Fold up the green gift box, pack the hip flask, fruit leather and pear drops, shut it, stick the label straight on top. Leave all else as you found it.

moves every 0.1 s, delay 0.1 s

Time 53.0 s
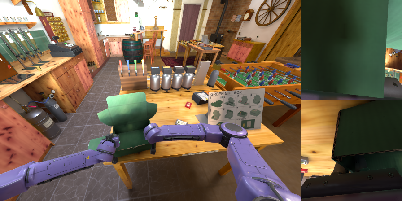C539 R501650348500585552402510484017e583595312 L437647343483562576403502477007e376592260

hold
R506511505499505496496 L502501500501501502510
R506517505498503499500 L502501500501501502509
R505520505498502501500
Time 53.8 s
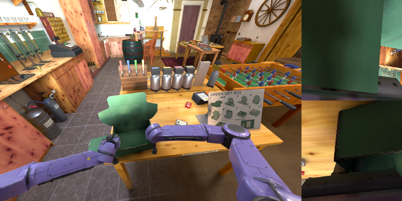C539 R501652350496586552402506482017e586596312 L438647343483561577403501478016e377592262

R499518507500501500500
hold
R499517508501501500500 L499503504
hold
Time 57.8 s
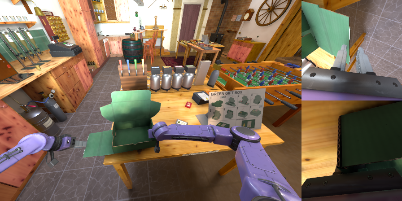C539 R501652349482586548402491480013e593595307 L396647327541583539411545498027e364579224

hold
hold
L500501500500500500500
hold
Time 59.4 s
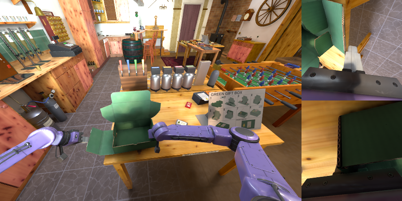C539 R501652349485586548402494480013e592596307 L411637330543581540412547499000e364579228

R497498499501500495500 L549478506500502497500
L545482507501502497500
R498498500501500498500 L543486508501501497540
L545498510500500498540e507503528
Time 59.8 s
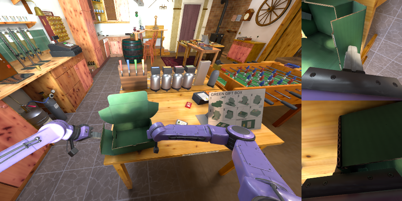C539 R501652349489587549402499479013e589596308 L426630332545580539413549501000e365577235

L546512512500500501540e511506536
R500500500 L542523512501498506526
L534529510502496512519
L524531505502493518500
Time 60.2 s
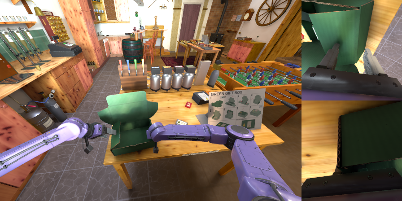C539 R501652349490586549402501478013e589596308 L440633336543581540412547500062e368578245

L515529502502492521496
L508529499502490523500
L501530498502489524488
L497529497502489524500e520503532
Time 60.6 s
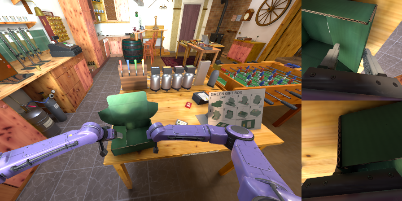C539 R501652349490587548402501479013e588596309 L444642337520587544404526492048e372578256

L497530495501489523492e523507533
L492526499501489523500
L488523502500489522495
L486516503500490519500
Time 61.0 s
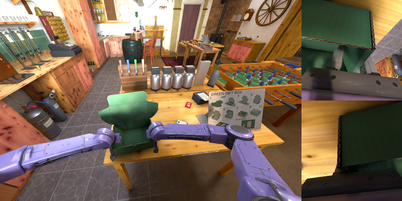C539 R501652349491588547402501480013e588596309 L442649336491588547402501479036e378578266

L488512502499492515490
L488507501498494511490
L486507500498494510490
L486507500498494510490
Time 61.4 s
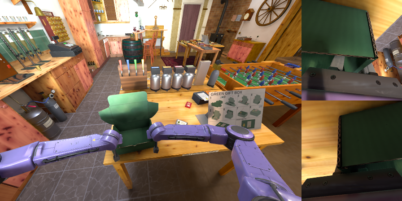C539 R501653349489587548402500479013e588596308 L440650336480586547404491475033e382578270

L486507500498494510490
R500495499501501501500
hold
L489508500497494511490
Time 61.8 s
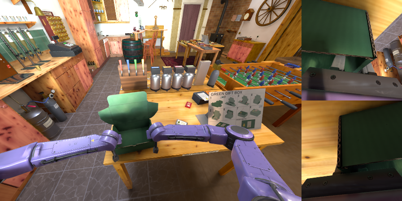C539 R500653349489587548402500479013e589596308 L440650336480586548404492474030e382577270

L489508500497494511490
L490508500497494511490
L490508500497494511490
L490508500497494511490
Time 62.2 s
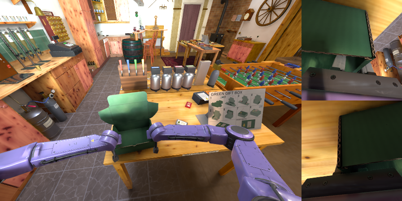C539 R500653349489587548402499479013e589596308 L440650336480586548404492475028e382577269

hold
hold
L494508501497495509510
L496509502497495508500
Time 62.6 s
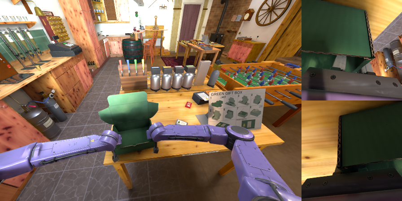C539 R500653349489587548402499479013e589596308 L440650336481586548404492475026e382577269

L499507502
L499502502498497506463
L495500500499497506500
L491500498499497507500
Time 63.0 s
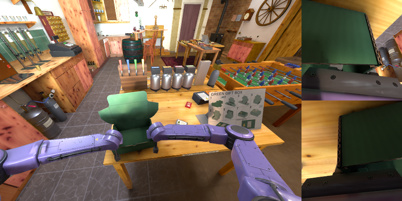C539 R501652349490587549402500480013e588596308 L439652337475586545405487472028e384577272

L492502498
L491503499498495508500
Le510501510
hold
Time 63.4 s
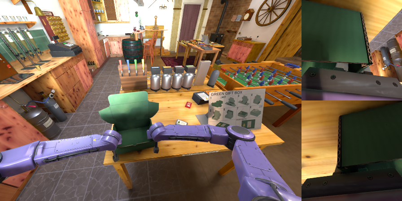C539 R501653350489586549402499479013e589596308 L438651336476585546404488473019e383577271

hold
hold
L495511500499497504505
L496516500500500499500
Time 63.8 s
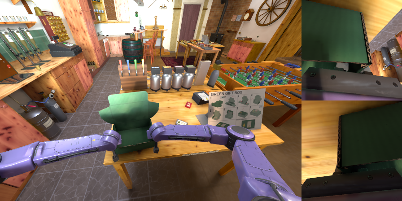C539 R501653349489586549402499479013e589596308 L438651336477586546404488474018e383578270

L496519500500501498500
L496519501500501498500
L496521501
L496522501501499501510
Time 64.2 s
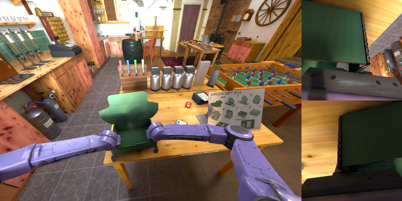C539 R501652349491587548402501480013e588596310 L438653337483587546403493476017e381579269

L497523502502499501507
L499520503503500500500
L499520504
hold
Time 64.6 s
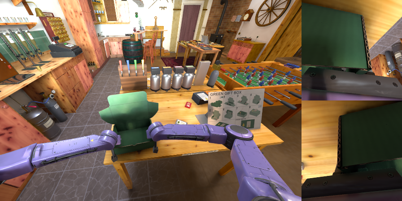C539 R501652350492587548402501481013e587596310 L439654337484588545403494477024e381579270

R496499502
hold
hold
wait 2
L498507503505501499500e496509494
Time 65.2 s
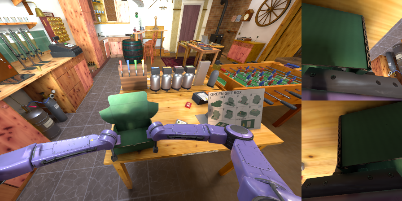C539 R501652350492587548402501481013e587596310 L439654337485588545403495477024e381579270

L499497503505502496476
L498495503506502496500
L497495504
L498497502
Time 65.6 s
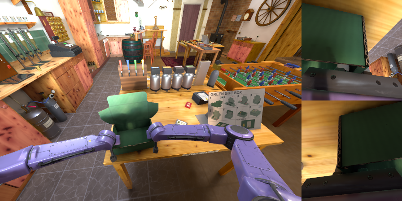C539 R501652349490586549402500480013e588596309 L439654336490588546402500479014e379580266

R500496498 L500494501
R500481498e502493501 L500479501
R500461499e503485503 L500460501
R500445499e503479504 L499444501
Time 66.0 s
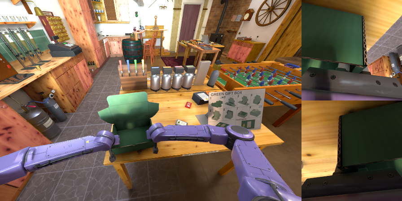C539 R501651349490585551402500480013e589595308 L439652336490587548402500479013e378579265

R500438498 L499437501
R500435498 L500435501
R500435498e499468505 L500434501502500501500
R500435499e499468504 L499434501
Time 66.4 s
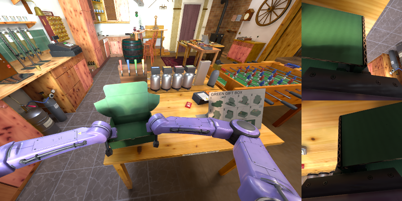C539 R501632349490585551402500480013e589587310 L439633337490587548402500480013e377571263

R500438498e498471503 L499437501
R500454498 L499454501
R500473498 L499473501
hold
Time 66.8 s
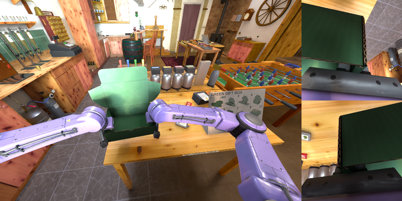C539 R501615349490585551402500480013e589578311 L439616337490587548402500480013e377562261

hold
hold
hold
L499499500
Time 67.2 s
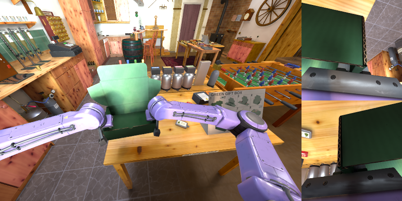C539 R501611349490586551402500481013e589577311 L439612337490588547402500480013e377561261

R500496499 L499496500
R500490499e500490500 L499490501e499494500
R500481499e500481500 L499481501e499485500
R500472498e500472500 L499473501e499476500
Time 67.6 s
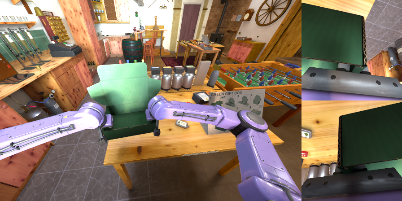C539 R501610349490585551402500480013e589577311 L439611336490587547402500480013e377561261

R500466498e500467500 L499466500e500469499
R500465498e500467500 L499465500e500468499
R500466499e500468500 L499466501e500468499
R500469499e500470500 L500469501e500470500
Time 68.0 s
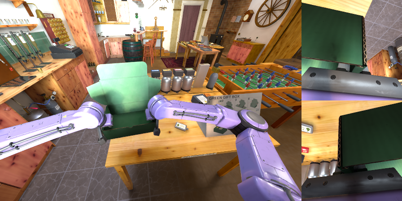C539 R501609349490585551402500480013e589576312 L439610337491587548402500480013e377561261

R500469499e500470500 L500470501e500471500
R500471498e500472500 L500472501e500472500
R500472498e500472500 L499472501e500473500
R500473498e500473500 L499473501e500473500
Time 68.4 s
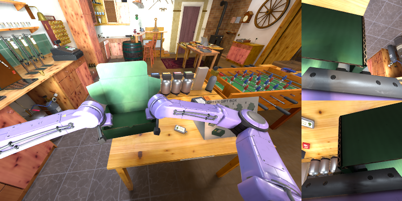C539 R501609349490585551402500480013e588576311 L439610337490587547402500480013e377561261

R500472499e500472500 L499472501e499473500
R500475499e501474500 L499476501e499473500
R500481499e501479500 L499481501e499478500
hold
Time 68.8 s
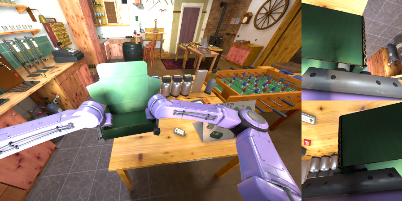C539 R501609349490585551402500480013e588576311 L439610337490587547402500480013e377561261

hold
hold
hold
B500500499
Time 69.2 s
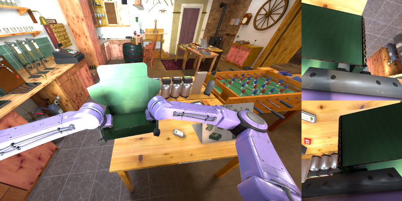C539 R501611349490585551402500480013e588577311 L439612337490587548402500480013e377562261

L500499500 B500500494
B500500486
B500500476
B500500467
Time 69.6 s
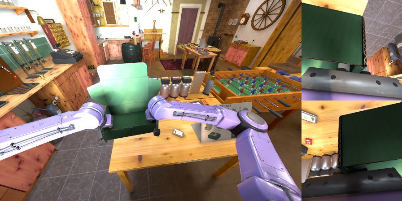C539 R501611349490585551402500480013e589577312 L439612337491587548402500480013e377562261

R502500499 L502500502502500501500 B500500458
B500500450
R502499498 B500500444
R501499498 B500500438
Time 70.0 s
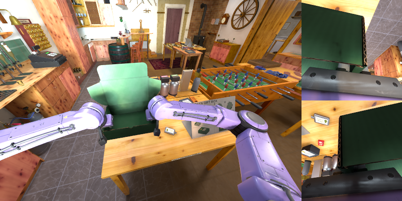C539 R501611349490585551402500480013e591577309 L440612337491587548402500480013e378562263

B500500432
B500500426
B500500422
R501499498 L501499501 B500500419
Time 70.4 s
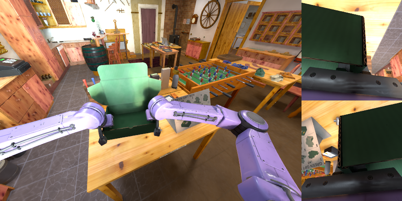C539 R501611349490586551402500481013e589577311 L440612337491588548402500480013e377562261

R501499498 B500500417
B500500416
B500500416
B500500417
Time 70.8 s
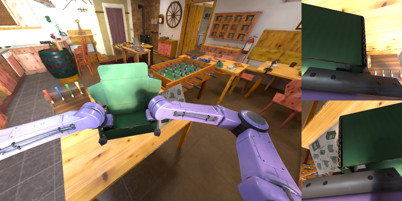C539 R501611349490586551402500481013e589577311 L440612337491588547402500480013e377562261

B500500419
B500500422
B500500426
B500500430
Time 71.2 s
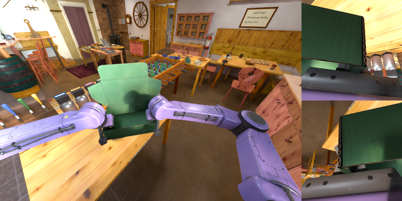C539 R501611349490586551402500481013e592577308 L440612337491588547402500480013e378562265

B500500436
R499499498497499500500 L498500500 B500500443
B500500451
B500500458
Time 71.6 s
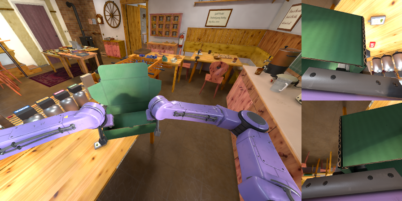C539 R501611349490586551402500481013e589577311 L440611337491588547402500480013e377562261

B500500466
R499500499 B500500475
R499500499 B500500484
R498500499 L497500500
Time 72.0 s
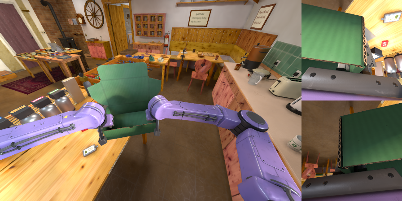C539 R501611349490586551402500481013e589577311 L440612337491588547402500480013e377562261

B504500499
B511500501
B520500500
B529500500
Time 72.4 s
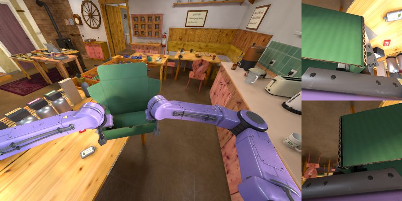C539 R501610349490586551402500480013e588577313 L439611337491587548402500480013e377562262

B538500499
B546500499
B552500499
L499500502 B558500499
